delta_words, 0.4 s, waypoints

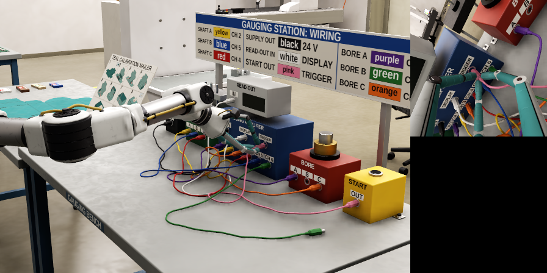R 137 499 1592, 70 55 45, -46 83 -30, 9, tips 0 -11 199, 10 6 199, -8 5 200. Base. Camera 1447, 0 28 96, 100 1 0

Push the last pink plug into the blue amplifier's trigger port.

R right 12 up 5 away 9 close 9t500510496i485490494m512492494 B500500500
